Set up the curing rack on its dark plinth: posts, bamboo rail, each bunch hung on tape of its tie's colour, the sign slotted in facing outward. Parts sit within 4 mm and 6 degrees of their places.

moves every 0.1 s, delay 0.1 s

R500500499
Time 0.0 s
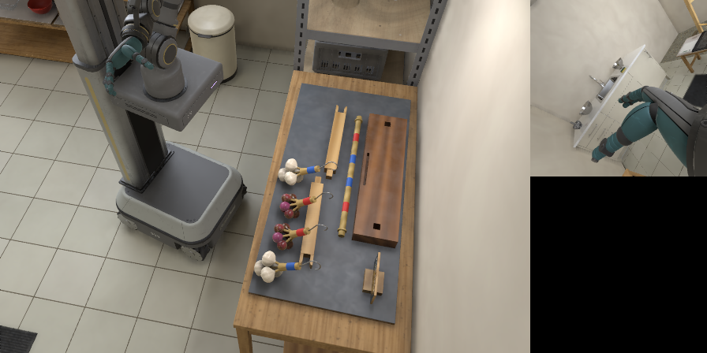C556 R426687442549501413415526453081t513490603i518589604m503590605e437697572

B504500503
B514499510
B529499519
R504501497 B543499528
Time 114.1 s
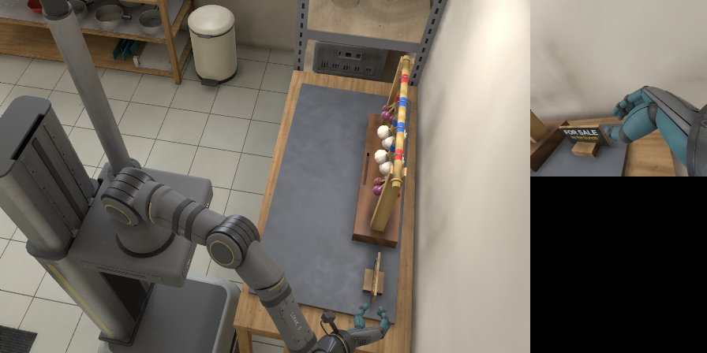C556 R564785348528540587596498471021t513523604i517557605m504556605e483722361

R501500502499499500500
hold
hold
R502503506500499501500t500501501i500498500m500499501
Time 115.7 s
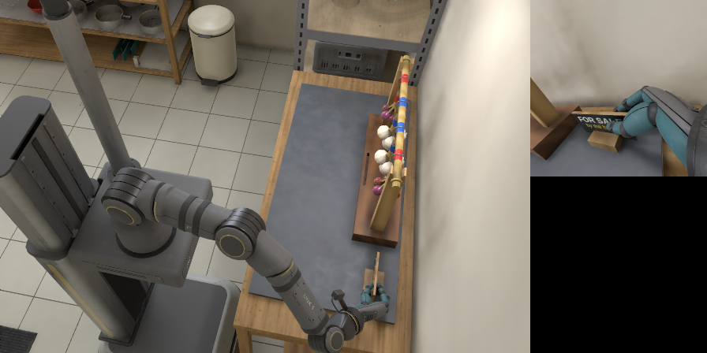C556 R568792365519544588598500479004t513530605i518546606m504547606e486726367

Rt500506498i500495498m500499499
Rt501511496i500495497m500498498
Rt501515495i500495498m500497498
hold
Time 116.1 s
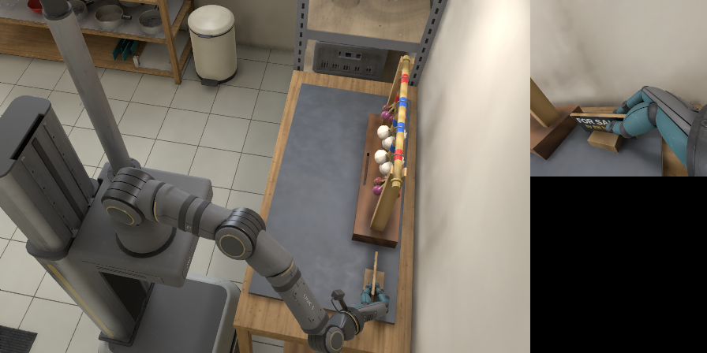C556 R568792365519544588598500479002t513529605i518543606m504545605e486726367

Rt501513496i499495498
hold
hold
R500495500e502498505
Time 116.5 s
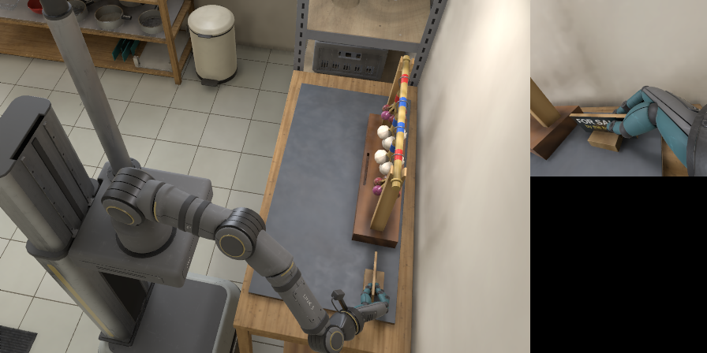C556 R568792365519544588598500479002t512529605i518542605m504545605e486726367

R499489500e502492505
R498478504
R496469510500500499500
R491463522500499498500
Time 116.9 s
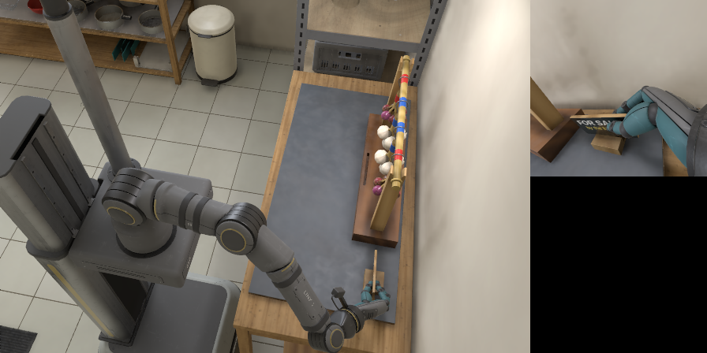C556 R567788365519544588598500479002t512529605i517542605m504545605e487723369

R486462533501499497500t503513496i500496498m500498499
R482467546501498496500
R480474555501498495500
R481482562501498494500
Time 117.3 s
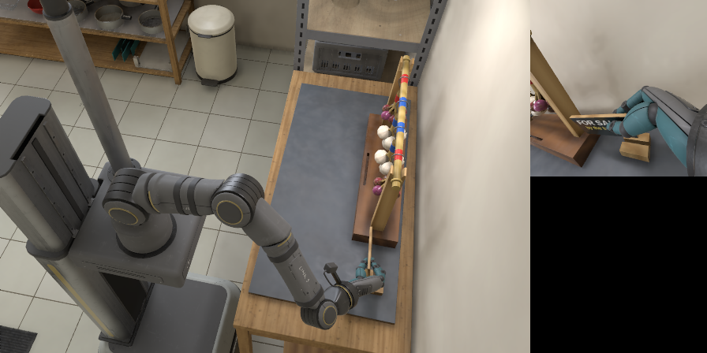C556 R563776377520542588598496480002t512529605i518542605m503546605e485707376

R484489565501499494500e492472530
R488494566501499494500e494481530
R491497567501499493500
R493500568501499493500
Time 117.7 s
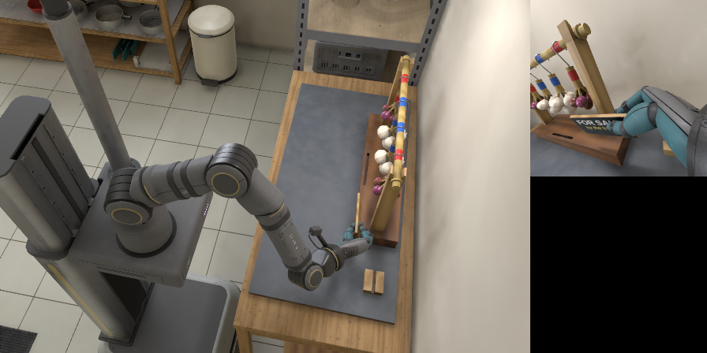C556 R558772400522540589597489480002t512529605i518542605m503546605e483696386

R495502567501500493500
R497504567501500493500
R499506567501501493500e502507528
R504508566502501493500e504513529
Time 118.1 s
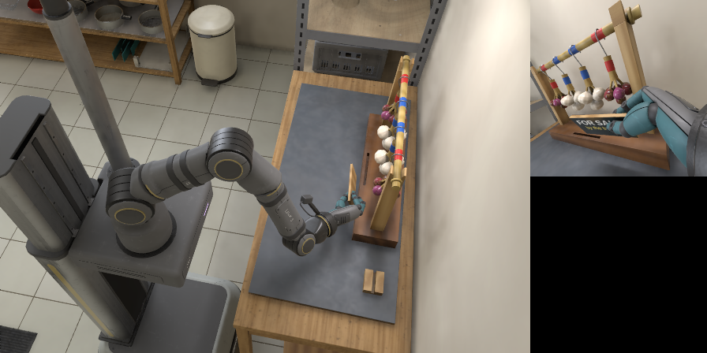C556 R556773423525537589596481480002t512529605i518542605m503546605e482695395

R509510564502501493500e506520529
R519513556501501493500
R526515547501501494500
R530515532500500496500
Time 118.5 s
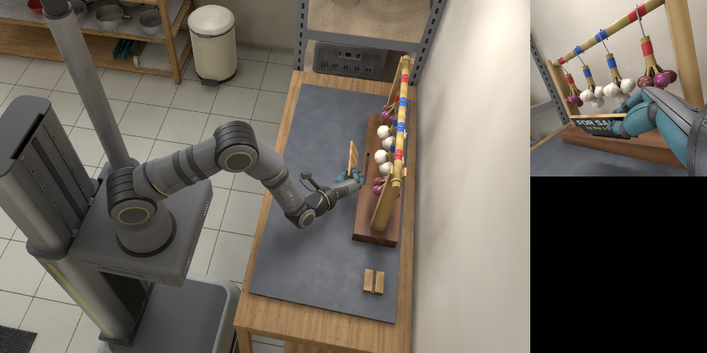C556 R560776445529533590594473479002t512529605i518542605m503546605e483701405

R528513517500500497500t503513495i499496498
R519507506
R510503500
hold
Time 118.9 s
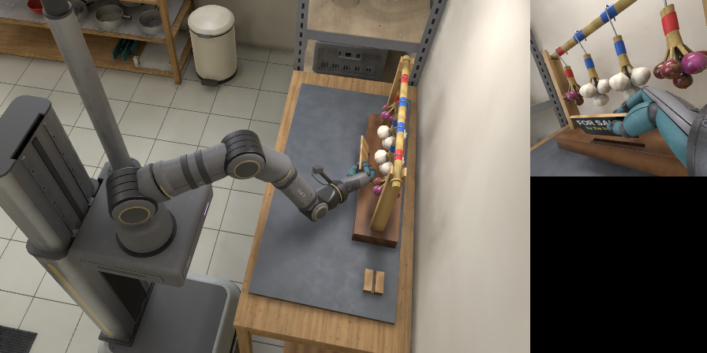C556 R569781452530532590593470479002t513529605i517542605m503546605e487711408

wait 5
R500499499
hold
hold
R502500497505502506500
R503502496509503511500
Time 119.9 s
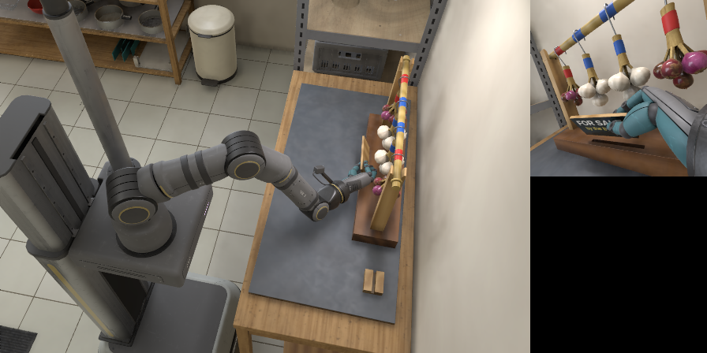C556 R569781452530532590593470479002t513529605i517543605m503546605e487712407

R504504496509503511500
R503506498
R502506498
R500505499
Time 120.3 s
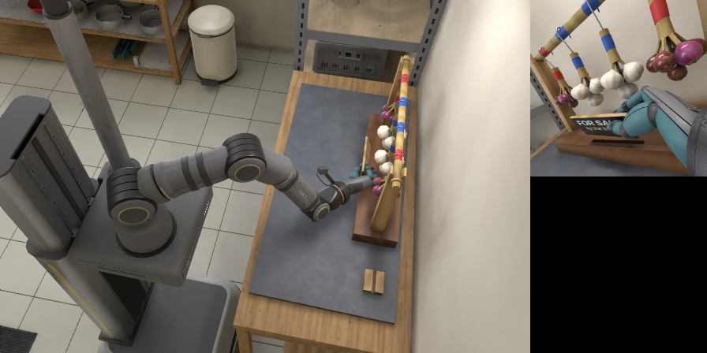C556 R570782451530528591595482474002t513530605i517543605m503546605e487712406

R499503498
R497502497
R495501496
R494501495500500502500
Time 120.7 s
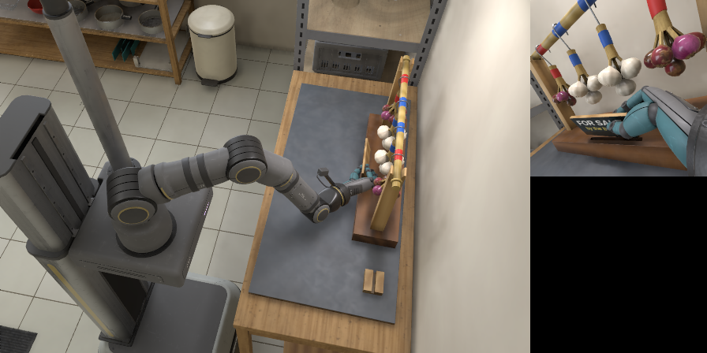C556 R570783451530528591595482474002t513530604i517543606m503546605e488714406

R496500494502500507500
R500500494503500512500
R504500495503500515500
R506501496502500516500
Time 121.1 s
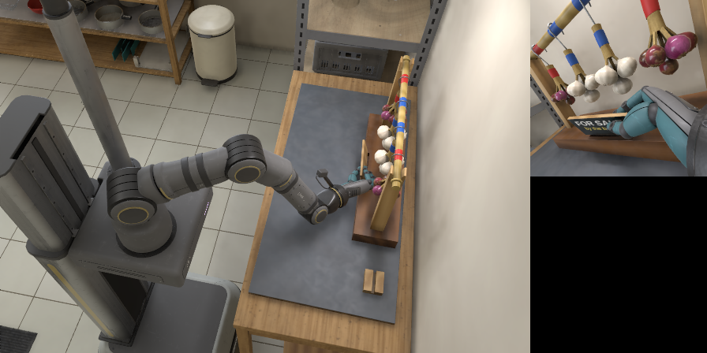C556 R569784449528528592596489474002t513530604i517543605m503546605e487712405

R507501497501500516500
R507502499500500515500t504514496i500496498
R507503500497500512500
R506503501495500508500e498497504
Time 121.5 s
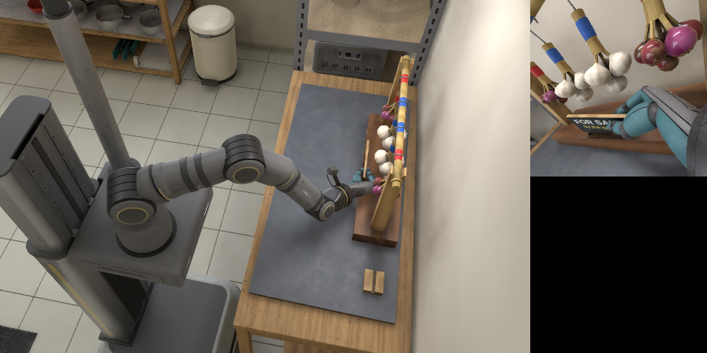C556 R571784449522531592596508474002t512530604i517543606m503546605e487709403

R503502501495500504500e498498506
hold
R500500500
hold
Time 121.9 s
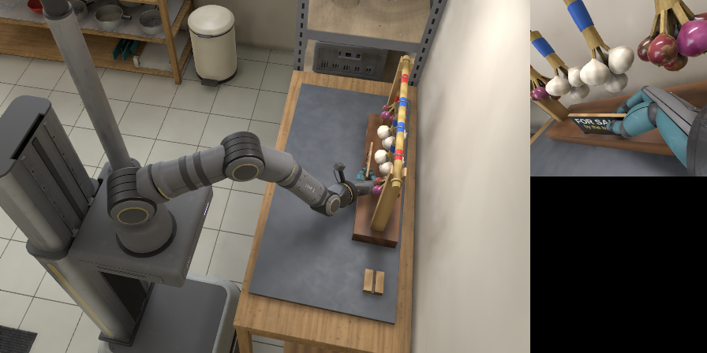C556 R572786449520537591595513474002t513530605i518543606m503546605e486709404

hold
R500502501499500500500
R501505502498500500500t502510496i500497498m500498499
R501506502t501504499i500499500m500499500
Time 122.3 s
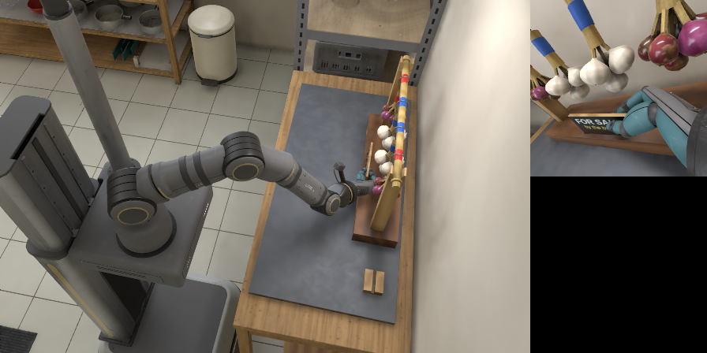C556 R573786450520538590595513473002t513530605i518543606m503546605e486709404

Rt500499500i500501500m500501500
Rt500499500i500502500m500502500
Rt500498500i500502501m500503500
Rt501498500i500504501m500503500
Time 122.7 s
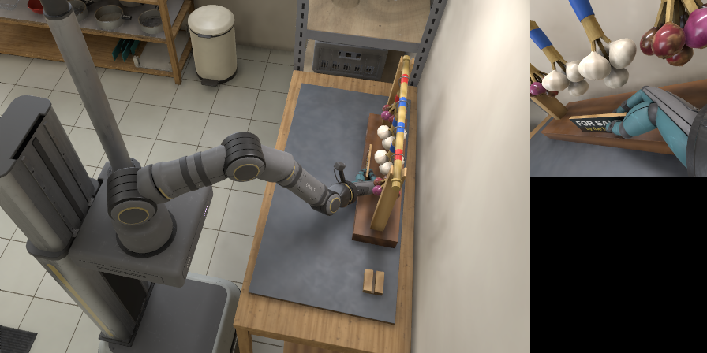C556 R573788450520539590595513473005t513528605i518543606m503547605e487710405

Rt501496500i500507500m500506500
Rt500495499i500513500m500506500
Rt500497499i500509499
Rt500500499
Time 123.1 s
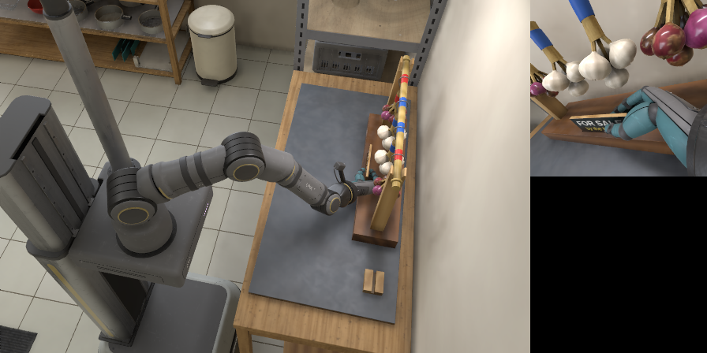C556 R573788450520539590595513473014t513524605i518549606m503552605e487710405

Rt500501500
hold
hold
Ri500499500
